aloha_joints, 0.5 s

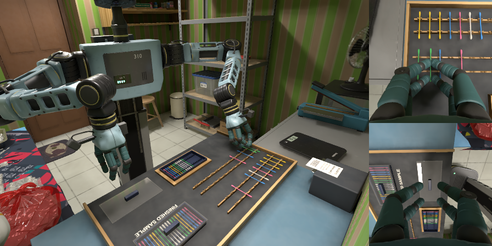R joints 75 45 -71 99 -99 100 40, 490 -190 145, 0 0 -100, -98 -21 0, 26, tips 19 -21 131, 19 21 131, -19 21 131, -19 -21 131. L joints 99 69 -124 120 -133 57 -10, 493 308 50, 48 11 -87, 22 -98 0, 0, tips 19 8 130, 19 -5 130, -19 -9 131, -19 9 131. Torso joints 708. Base. Camera 986 -249 492, -78 45 -43, 51 86 -4
[1.723, 1.206, -2.156, 2.090, -2.315, 0.999, -0.175, 0.00, 0.019, 0.008, 0.130, 0.019, -0.005, 0.130, -0.019, -0.009, 0.131, -0.019, 0.009, 0.131, 1.308, 0.777, -1.238, 1.725, -1.735, 1.742, 0.691, 0.23, 0.019, -0.021, 0.131, 0.019, 0.021, 0.131, -0.019, 0.021, 0.131, -0.019, -0.021, 0.131, 0.708, 0.000, 0.000, 0.000]

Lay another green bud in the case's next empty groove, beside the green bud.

[1.736, 1.002, -2.045, 2.188, -2.152, 1.207, -0.011, 0.00, 0.019, 0.006, 0.130, 0.019, -0.001, 0.129, -0.019, -0.005, 0.129, -0.019, 0.004, 0.129, 1.308, 0.778, -1.238, 1.725, -1.736, 1.741, 0.692, 0.24, 0.019, -0.021, 0.131, 0.019, 0.021, 0.131, -0.019, 0.021, 0.131, -0.019, -0.021, 0.131, 0.708, 0.000, 0.000, 0.000]
